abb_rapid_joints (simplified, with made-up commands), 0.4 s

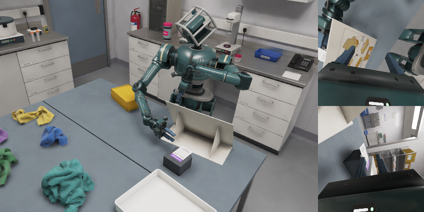R joints 52 17 -68 63 -30 30 -10, 591 74 117, 32 94 -9, 3 9 100, 30. L joints 101 30 -85 114 104 -83 -2, 366 24 262, 0 -22 -98, -100 -4 1, 89. Torso joints 401. Base. Camera 1676 433 1028, -78 -33 -53, -41 91 4
T_ROB_R: MoveAbsJ [52.0,17.4,-68.3,62.6,-30.1,30.1,-9.9], v10, fine, tool0;
T_ROB_R: g_MoveTo 30.2;
T_ROB_L: MoveAbsJ [100.9,29.7,-84.7,114.3,104.0,-83.0,-1.7], v10, fine, tool0;
T_ROB_L: g_MoveTo 89.5;
Set_torso [401.2];
Set_base [0.0,0.0,0.0];

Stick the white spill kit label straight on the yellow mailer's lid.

T_ROB_R: MoveAbsJ [50.0,13.7,-67.3,58.7,-30.3,30.8,-13.1], v80, fine, tool0;
T_ROB_R: g_MoveTo 27.5;
